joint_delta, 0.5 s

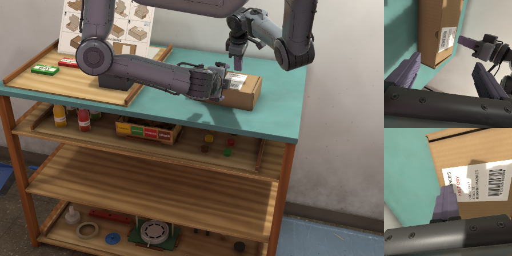R joints 20 2 -41 77 -31 -78 -22, 484 11 112, 24 2 -97, -97 -6 -24, 0. L joints -25 3 -65 95 69 -2 -90, 266 -2 155, 90 6 -43, 43 3 90, 93. Torso joints 715. Base. Camera -1023 -435 860, 77 32 -55, 40 -92 2

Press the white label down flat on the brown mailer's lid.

R410466759647350371395572 L500500500500500500500500 B500500500
